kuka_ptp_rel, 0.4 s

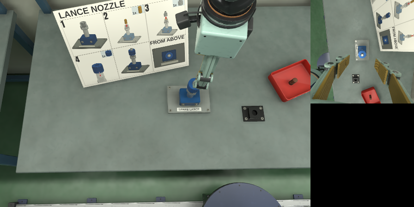R joints -32 22 117 0 41 133, 564 337 289, 0 0 -100, 98 -18 0, 90. Torso joints 161. Camera 276 473 894, 30 -1 -96, -3 -100 0

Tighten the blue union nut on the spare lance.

END
